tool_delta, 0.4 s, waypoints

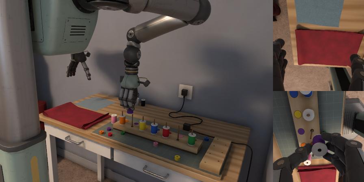R -17 349 956, -1 100 -4, -51 -4 -86, 24, tips 0 -20 144, 23 14 146, 0 22 147, -23 15 146. L -327 289 1271, 0 100 0, 85 0 -53, 126, tips 0 76 145, 23 -74 147, 0 -74 147, -23 -74 147. Base. Camera 501, 1 28 96, 100 -3 0

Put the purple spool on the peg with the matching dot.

R500480503500500500485t500505499i500500500m500493498r500500500 L500500500 B500500500
